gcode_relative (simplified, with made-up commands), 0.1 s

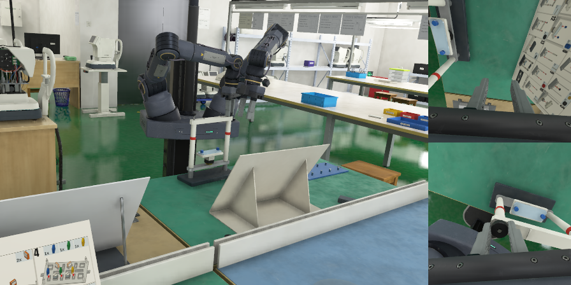R 288 115 1044, 0 0 -100, 71 -70 0, 27. L 512 97 1083, 9 -19 -98, 92 40 0, 36. Base. Camera 1974 -493 1389, -92 30 -26, 29 95 7

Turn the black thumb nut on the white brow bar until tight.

T1 G91 G1 X0.0 Y0.0 Z0.0 A0.0 B0.0 C-11.6 S0.5
